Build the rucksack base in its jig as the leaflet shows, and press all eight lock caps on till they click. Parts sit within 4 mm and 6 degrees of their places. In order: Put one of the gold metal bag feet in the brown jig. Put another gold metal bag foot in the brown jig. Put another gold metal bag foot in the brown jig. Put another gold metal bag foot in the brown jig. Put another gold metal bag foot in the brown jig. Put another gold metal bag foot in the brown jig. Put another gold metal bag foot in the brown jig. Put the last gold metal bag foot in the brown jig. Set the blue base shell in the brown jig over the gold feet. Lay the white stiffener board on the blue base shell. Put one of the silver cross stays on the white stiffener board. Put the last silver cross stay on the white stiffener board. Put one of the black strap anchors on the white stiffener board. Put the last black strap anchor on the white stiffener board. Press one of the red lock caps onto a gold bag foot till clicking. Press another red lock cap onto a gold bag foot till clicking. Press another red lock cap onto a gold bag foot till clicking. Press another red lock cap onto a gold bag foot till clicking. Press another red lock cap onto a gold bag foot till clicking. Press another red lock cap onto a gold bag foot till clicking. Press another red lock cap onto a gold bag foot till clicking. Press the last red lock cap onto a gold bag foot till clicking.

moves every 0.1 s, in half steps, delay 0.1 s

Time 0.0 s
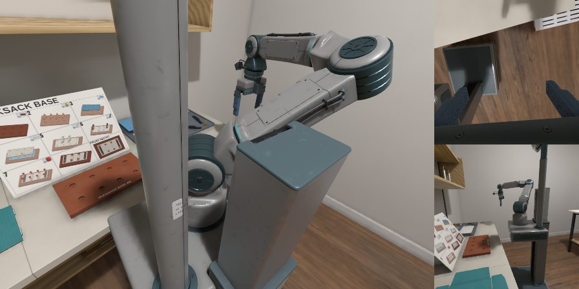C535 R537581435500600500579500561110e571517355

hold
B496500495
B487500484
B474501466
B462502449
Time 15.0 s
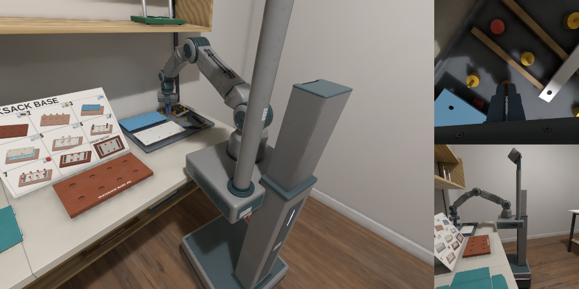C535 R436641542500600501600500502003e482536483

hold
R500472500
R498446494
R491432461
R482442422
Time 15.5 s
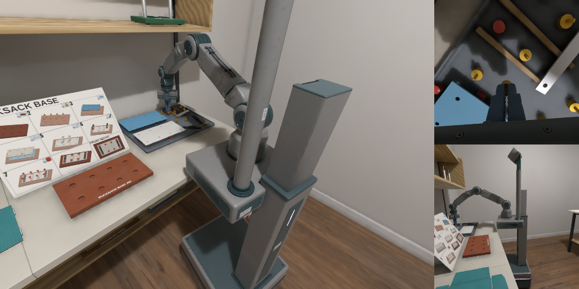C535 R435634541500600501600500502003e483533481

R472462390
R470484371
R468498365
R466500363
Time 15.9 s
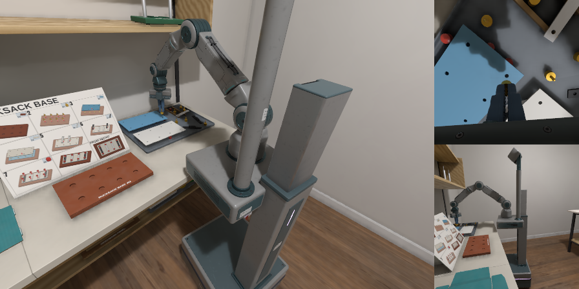C535 R430628518500600501600500502003e481520469

R464500363
R464500365
R464500365
R462498367
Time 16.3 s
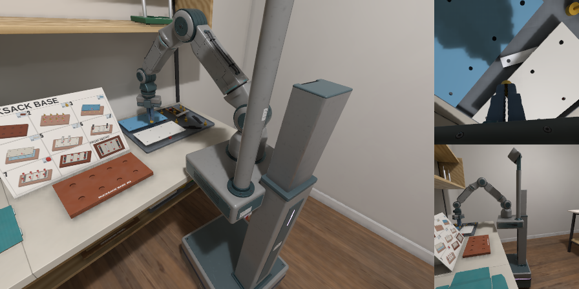C535 R422628490500600501600500502003e478512454

R460498367
R458498366498502500500
R458500366
R456498368
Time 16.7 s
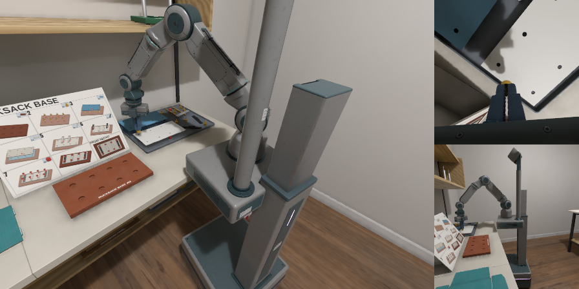C535 R413628462500600500600500502003e474510439

R454498368
R454498368
R452500370
R450498372
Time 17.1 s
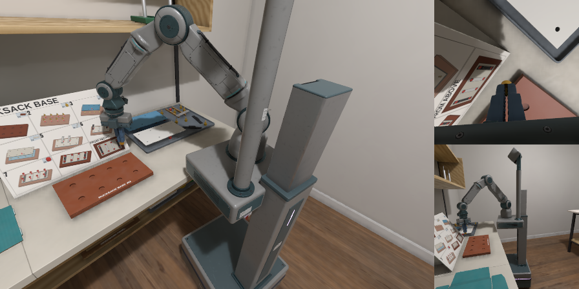C535 R403627435500600500600500501003e470511425

R448498372
R448498372
R446498371
R445498375
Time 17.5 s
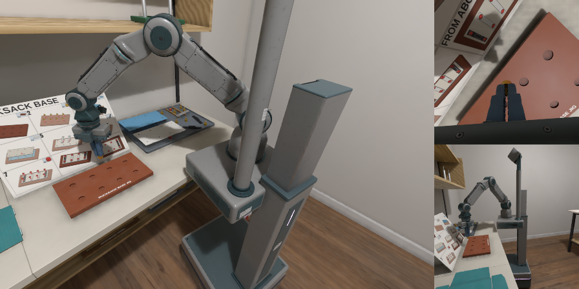C535 R392627408500600500600500501003e465516411

R449502386
R455510402
R471524436498500500500
R484534467
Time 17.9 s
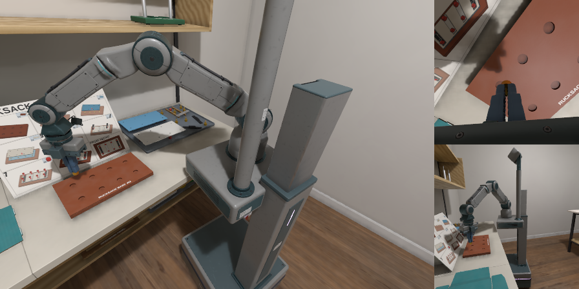C535 R382628386500600500600500502003e459527399

R495524490
hold
R502500500
hold
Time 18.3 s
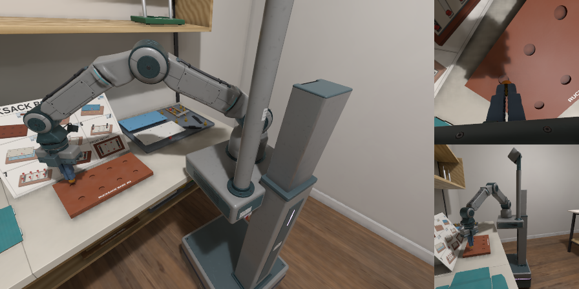C535 R381632383500600500600500501003e457532397

hold
hold
R496506500
R492516499502500500500
R492522499
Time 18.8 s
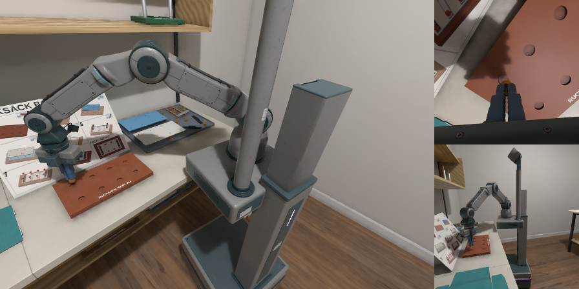C535 R380633383500600500600500501003e457532397

R496522500
R500520500
R500518500
hold
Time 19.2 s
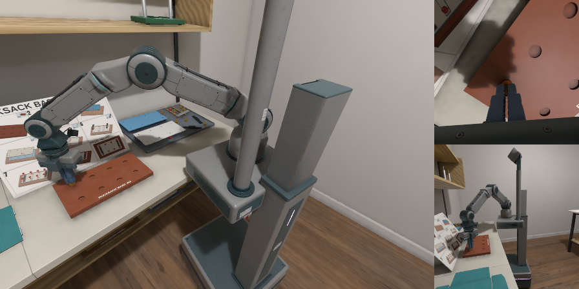C535 R379637383500600501600500501003e455536396

R500502500
hold
hold
R500500500500500500515
hold
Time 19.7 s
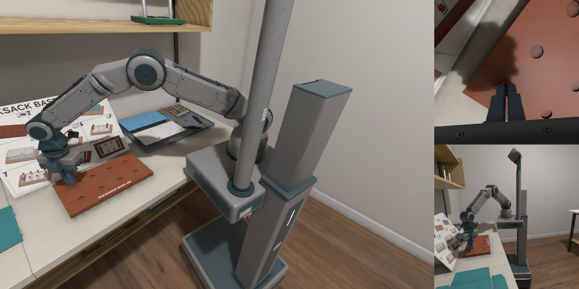C535 R379638383500600500600500501003e455536396

hold
hold
R502486502
R504464504
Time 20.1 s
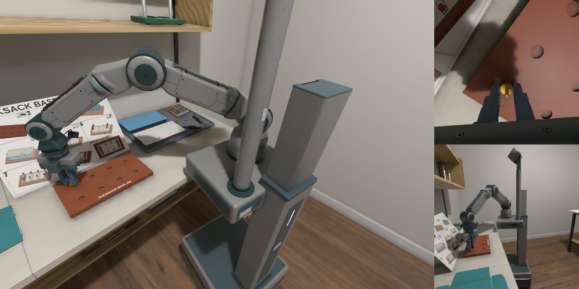C535 R379639383500600501600500501018e455537396

R520452526e518452523
R549464562
R573480592
R585492601
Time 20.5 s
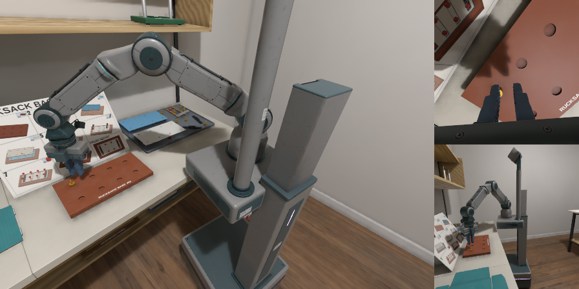C535 R386631391500600501600500501018e458527400

R585496601
R584498603
R584498605
R586500605
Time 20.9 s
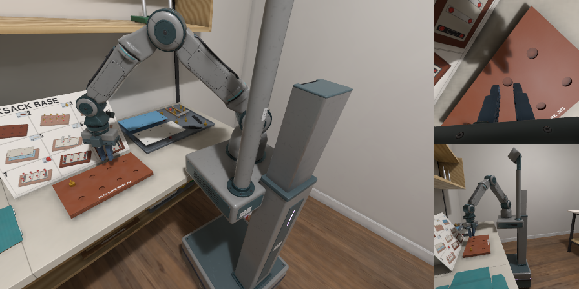C535 R404630412500600500600500501018e467513411

R584500605
R584500605
R584498603500500500503
R584498603
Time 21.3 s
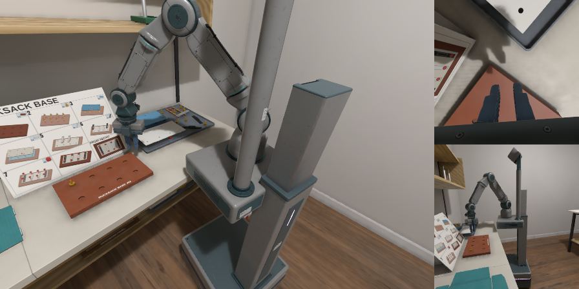C535 R421630434500600500600500501018e476505423

R584500603
R584500605
R584500605
R584500605
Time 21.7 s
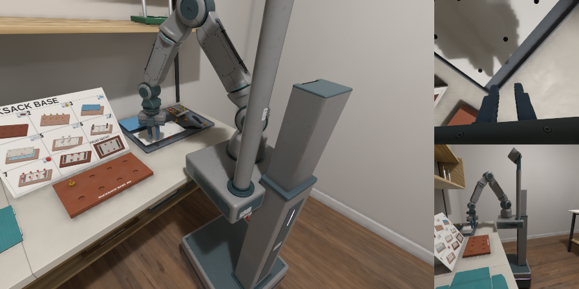C535 R439630455499600500600501502021e484500434

R584500603
R584500603
R584498603
R584498605
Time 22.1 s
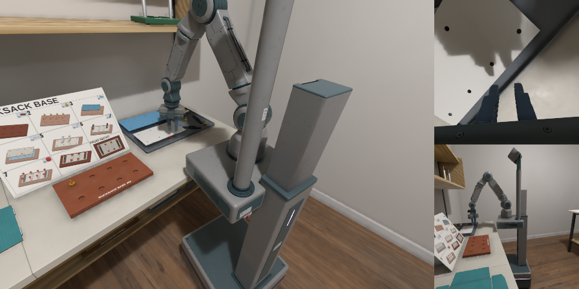C535 R457630476500600500600500501021e493497446

R584500605
R584500603
R584500603
R584500603
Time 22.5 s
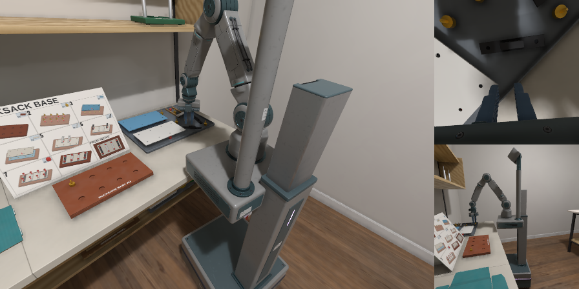C535 R475630497500600500600500502021e503498458

R581502598
R573504592
R557512571
R537524545
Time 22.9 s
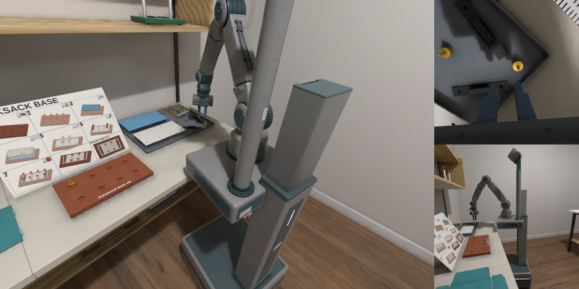C535 R491631517500600500600500501021e512500469

R516526521
R505514508
hold
hold
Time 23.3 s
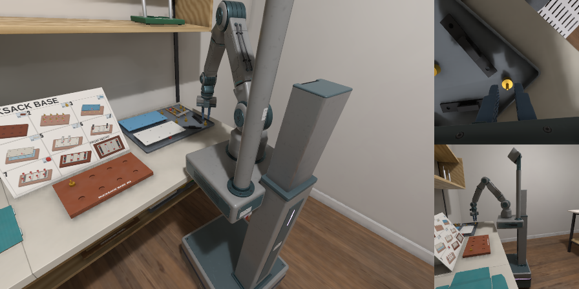C535 R495635521500600500600500502021e513504474

hold
R500514494
R501526490
R501532490500498500500
R500528496
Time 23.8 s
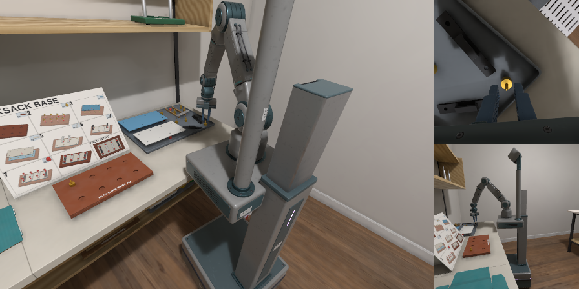C535 R495637520500600500600500502021e513505475

R500518498
R500508500
hold
R500500500500500500479
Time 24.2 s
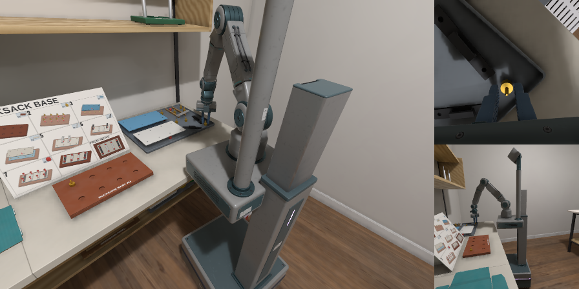C535 R495641520500600500600500502021e512507478

hold
hold
hold
hold
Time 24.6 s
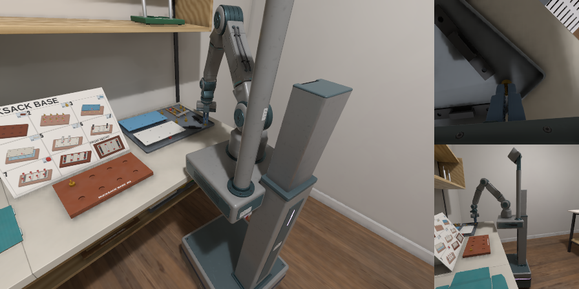C535 R495641520500600500600500502004e512507478

hold
R500474500
R496448496
R478432472
R454436442
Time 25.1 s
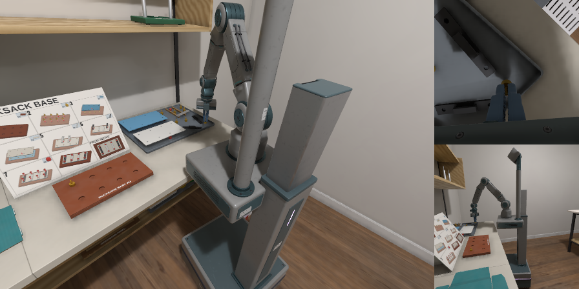C535 R494636519500600500600500502004e513504474

R432458417
R419484402
R416498395
R414498395
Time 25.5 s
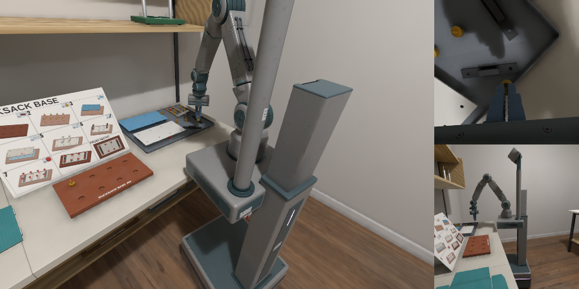C535 R482627504500600500600500502004e508497461

R416498393e462494449
R414498395e462496449
R414498395e462500449
R414498395e460502447
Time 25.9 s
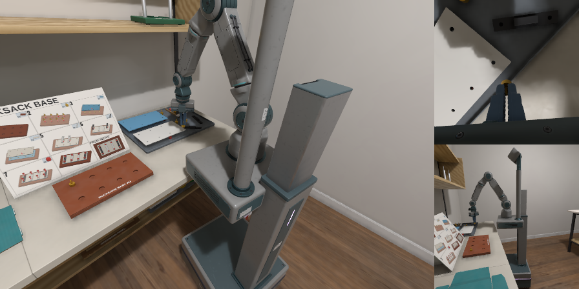C535 R464627483500600500600500502004e500495450

R416498395e458506447
R416498395500500500500e458508449
R414498395e460512449
R414498395
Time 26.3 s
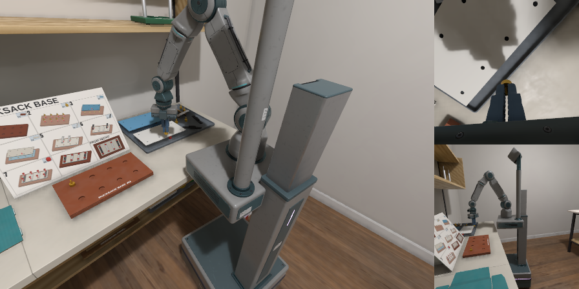C535 R446627461500600500600500502004e491496439

R414498395
R414498395
R416498393
R416498395
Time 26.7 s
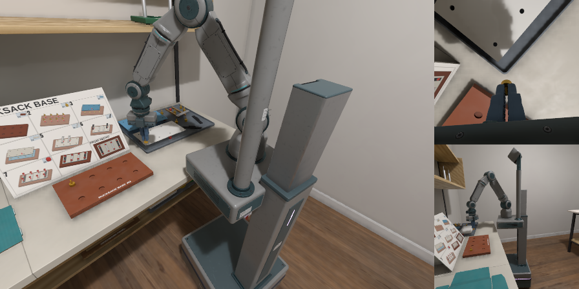C535 R428626440500600501600500502004e482500427

R416498395
R414500395498502500500
R414498395
R416500397
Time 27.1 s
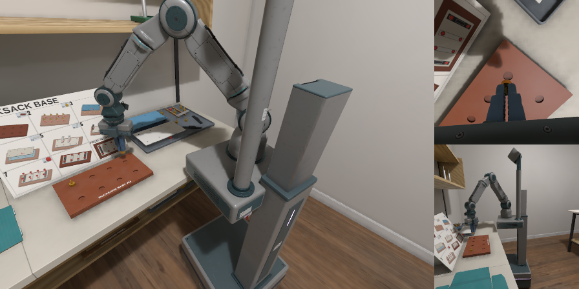C535 R410626418501600500600499502004e473507416

R425504406
R436512421
R458524451
R478534474
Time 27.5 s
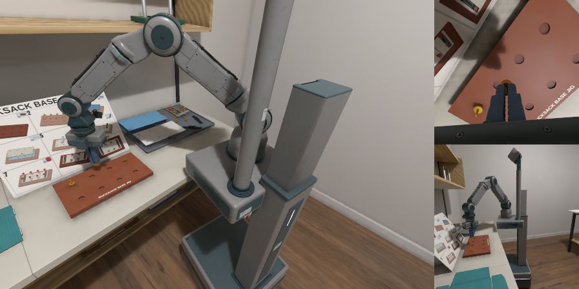C535 R394627399501600500600499501004e465517406

R493524491
R498508498
hold
hold
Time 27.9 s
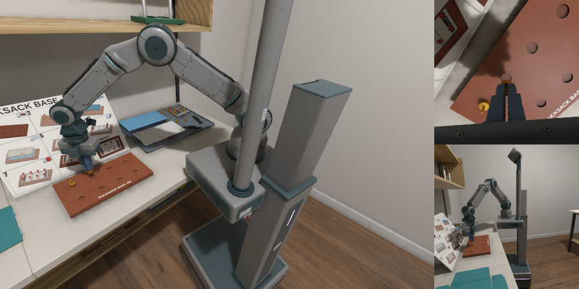C535 R390632395500600500600500501004e461522404

hold
hold
R500512502
R500524502
R500528500
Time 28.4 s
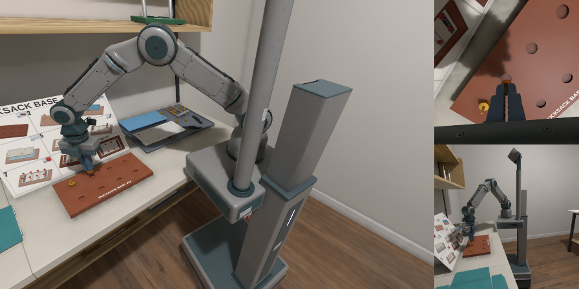C535 R391632395500600500600500501004e461522404

R500522500500498502500
R500520500
R500518500
R500510500
